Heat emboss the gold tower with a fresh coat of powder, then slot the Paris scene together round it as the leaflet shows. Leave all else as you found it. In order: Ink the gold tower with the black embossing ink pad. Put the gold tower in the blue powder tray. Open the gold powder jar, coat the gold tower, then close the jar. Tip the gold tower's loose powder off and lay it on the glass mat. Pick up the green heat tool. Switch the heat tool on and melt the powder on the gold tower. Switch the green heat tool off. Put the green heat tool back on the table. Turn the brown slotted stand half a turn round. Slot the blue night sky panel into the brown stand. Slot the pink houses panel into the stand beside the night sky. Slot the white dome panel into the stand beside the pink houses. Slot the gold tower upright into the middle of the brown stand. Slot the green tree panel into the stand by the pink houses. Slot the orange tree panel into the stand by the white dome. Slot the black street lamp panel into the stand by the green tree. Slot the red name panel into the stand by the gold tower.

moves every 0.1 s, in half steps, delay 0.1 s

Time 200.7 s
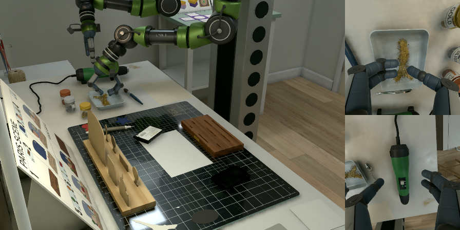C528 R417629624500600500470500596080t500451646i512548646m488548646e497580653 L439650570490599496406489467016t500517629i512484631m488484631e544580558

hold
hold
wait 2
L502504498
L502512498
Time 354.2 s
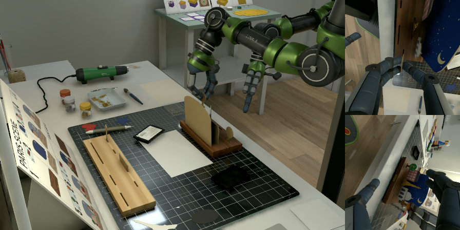C528 R564632525467554423492417445099t500441646i512557646m488557647e659565587 L527630525508600504411509454000t500507645i512492646m488492646e597579469

hold
hold
hold
hold
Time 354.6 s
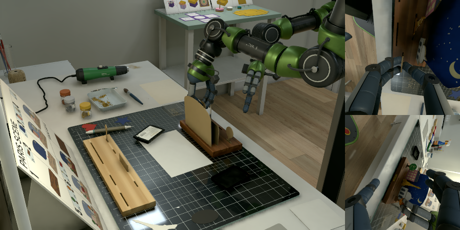C528 R564632525467554423492417445099t500441646i512557646m488557647e659565587 L527635525508600504411509454000t500507645i512492646m488492646e598579469

hold
hold
L500498498
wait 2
L502500500500502500500
L504504502500504500500
L506508502502506500500t500494498i500507497m500508497
L506510502502506502500
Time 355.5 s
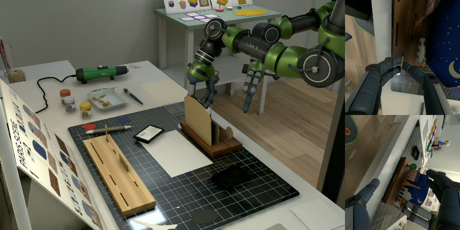C528 R564632525467554423492417445099t500441646i512557646m488557647e659565587 L527635525508600504411509455000t500507645i512492646m488492646e598579469

hold
hold
L502500498500502500500
hold
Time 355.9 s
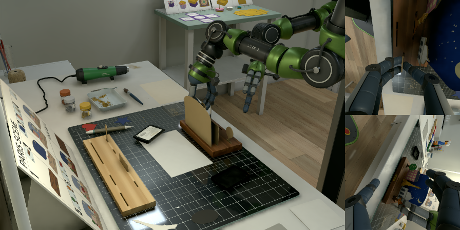C528 R564632525467554423492417445099t500441646i512557646m488557647e659565587 L528637526507600505410509458000t500507646i512492646m488493646e599579468

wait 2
L500500498
L500502498500502500500
L500506500
L502508500
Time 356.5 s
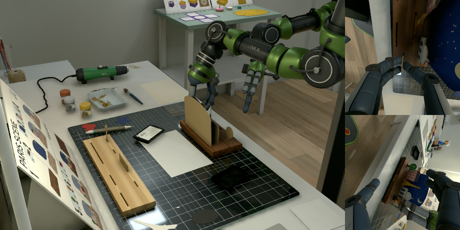C528 R564632525467554423492417445099t500441646i512557646m488557647e659565587 L528637526508600504409509459000t500507646i512492646m488493646e599579468

L502510500
L502510498
L502508498
L500508498
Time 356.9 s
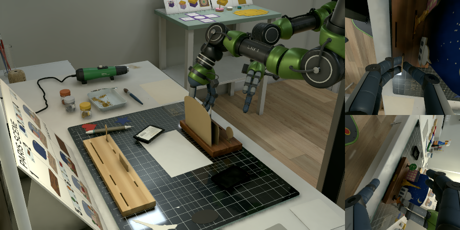C528 R564632525467554423492417445099t500441646i512557646m488557647e659565587 L528639526508600504409509459000t500507646i512492646m488493646e599579468

hold
hold
hold
Lt500494497i500505498m500505498
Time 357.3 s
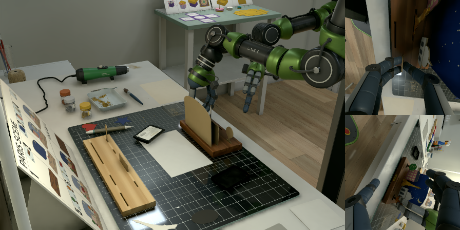C528 R564632525467554423492417445099t500441646i512557646m488557647e659565587 L528640526508600504409509459000t500508646i512491646m488492647e599579468

Lt500498499i500502499m500502499
Lt500501500i500499500m500499500
Lt500502500i500498500m500498500
Lt500503500i500497500m500497500
Lt500504500i500496500m500496500
Lt500507500i500495500m500495500
Lt500505500i500497500
hold
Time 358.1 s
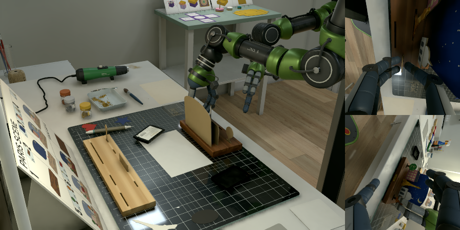C528 R564632525467554423492417445099t500441646i512557646m488557647e659565587 L528640526508600504409509459009t500514646i512487646m488488646e599579468

hold
Lm500499500
L502498500
L502494500
L500484498
L500466498t500504500i500495500m500496500
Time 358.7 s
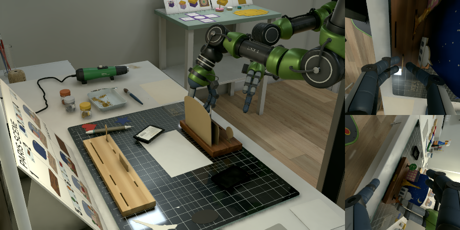C528 R564632525467554423492417445099t500441646i512557646m488557647e659565587 L528639526508600504409509459013t500516646i512486646m488486647e599579468

L498438498
L498410498
L492388494500504500500m500498500
L482384490498508500500
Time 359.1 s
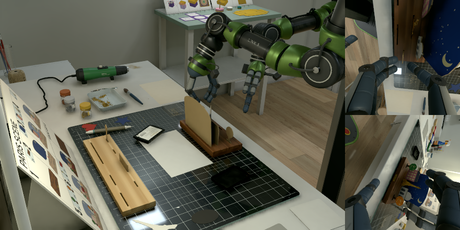C528 R564632525467554423492417445099t500441646i512557646m488557647e659565587 L527628525508600504409509459020t500519646i512482646m488482647e598579468

L454406478498512502500
L424436465498516504500
L396470451498520504500
L379492443498522504500
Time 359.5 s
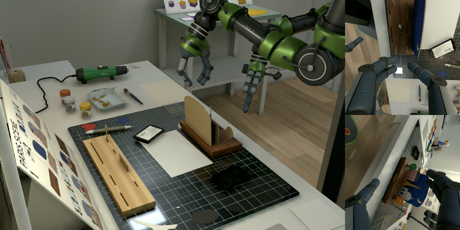C528 R564632525467554423492417445099t500441646i512557646m488557647e659565587 L518613521507600503406507466021t500519646i512481646m488481647e595579470

L371510439498522504500
L367520439500522506500
L369528439500522506500
L369532439500524508500
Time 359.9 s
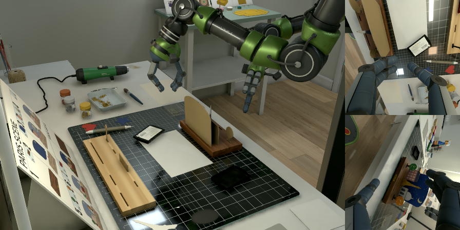C528 R564632525467554423492417445099t500441646i512557646m488557647e659565587 L496615511505600501402506479021t500519646i512481646m488481647e585577472

L371532439500524508500
L371534439500522508500
L371538441498520506500
L377542443498518506500
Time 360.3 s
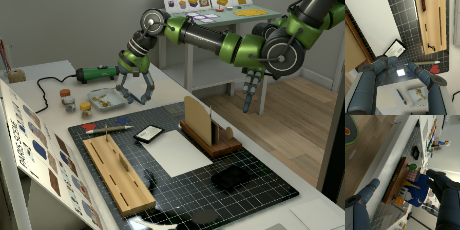C528 R564632525467554423492417445099t500441646i512557646m488557647e659565587 L473621501503600501400503493021t500519646i512481646m488481647e572573472

L392542451500514506500
L414540459
L448528476
L478514488500502502500
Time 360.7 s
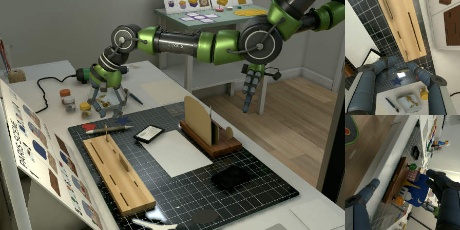C528 R564632525467554423492417445099t500441646i512557646m488557647e659565587 L455628492501600500400501500021t500519646i512481646m488481647e557565472

hold
L502500500
hold
hold
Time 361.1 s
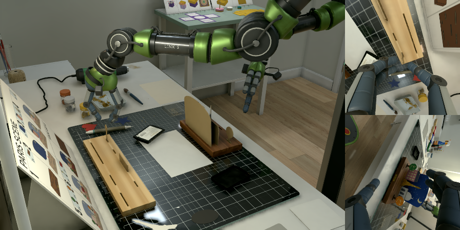C528 R564632525467554423492417445099t500441646i512557646m488557647e660565587 L453629491500600500400500501021t500519646i512481646m488481647e554563471

hold
hold
L502516498
L502534498t500495500i500504500m500504500
L500546498m500505500
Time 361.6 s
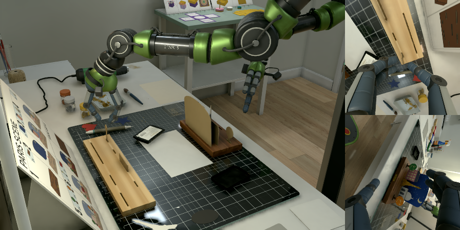C528 R564632525467554423492417445099t500441646i512557646m488557647e660565587 L453630491500600500400500501021t500519646i512481646m488481647e554563472

L500542498t500495500i500504500m500505500
L500528498t500495500i500504500m500505500
L502516498t500495500i500504500m500505500
Lt500495500i500504500m500505500
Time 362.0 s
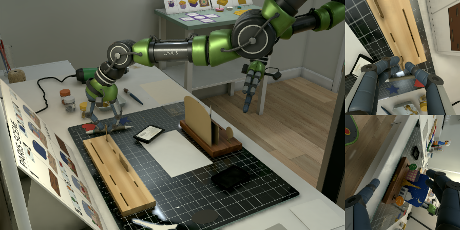C528 R564632525467554423492417445099t500441646i512557646m488557647e659565587 L453637491500600500400500501009t500513646i512486646m488487647e552562472

Lt500494500i500505500m500505500
Lt500495500i500505500m500505500
Lt500496500i500505500m500505500
Li500505500m500504500
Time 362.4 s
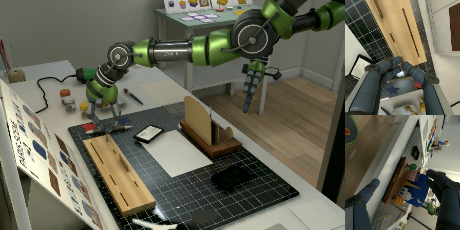C528 R564632525467554423492417445099t500441646i512557646m488557647e660565587 L453638491500600500400500501000t500507646i512491647m488493647e552561472

Lt500498499i500501500m500502499
L502498500t500495498i500502499m500504498
L502494500t500494497
L502482500t500494498i500503499m500505498
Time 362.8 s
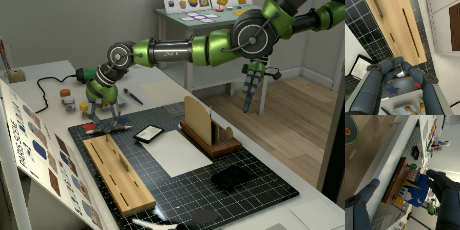C528 R564632525467554423492417445099t500441646i512557646m488557647e659565587 L453638491500600500400500501000t500505646i512494646m488494647e552561472

L502462500
L502432500t500495498i500502499m500506498
L502402500i500502499
L502376500
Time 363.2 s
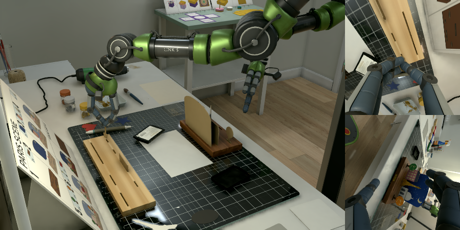C528 R564632525467554423492417445099t500441646i512557646m488557647e659565587 L453630491500600500400500501000t500504645i512495646m488494647e553562472

L506362500502502500500
L522368500502504498500
L546384500502508496500
L582418501502510496500
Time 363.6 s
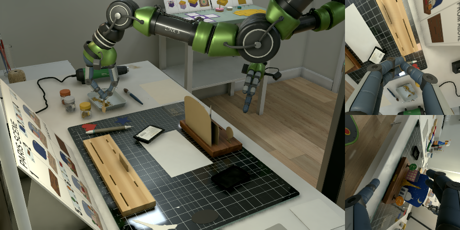C528 R564632525468554423492417445099t500441646i512557646m488557647e660565587 L454608491500600501400500502000t500504645i512495646m488494647e555564471

L612450503502510496500
L638478505502512494500
L648492505502512494500
L654500507502512494500
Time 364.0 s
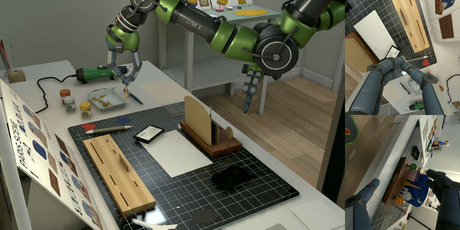C528 R564632525468554423492417445099t500441646i512557646m488557647e660565587 L473599492501600502400501509000t500504645i512495646m488494647e567570469

L654502505502512494500
L654502507502512494500
L652502505504512494500
L654502507504510494500
